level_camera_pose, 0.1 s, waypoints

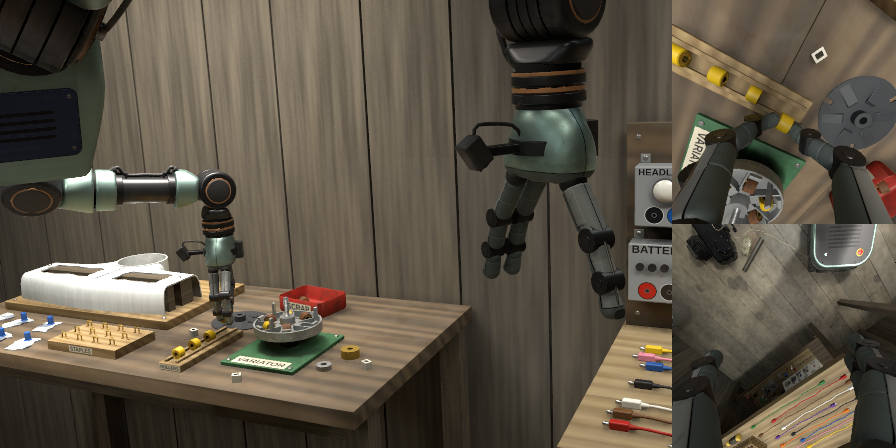R 171 201 671, 0 100 0, -39 0 92, 126, tips 0 -75 146, 12 74 147, -12 74 147. L -240 461 1471, 0 100 0, 5 0 100, 23, tips 0 13 146, 12 -13 147, -12 -41 146. Base. Camera 1323, -1 21 98, 100 7 0
R543550418500600500461500592126t500500500i500500500m500500500 L440615618500600500505500600023t500500500i500500500m500500500 B500500500

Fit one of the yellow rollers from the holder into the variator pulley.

L450605613500600500505500600009t500496499i500505498
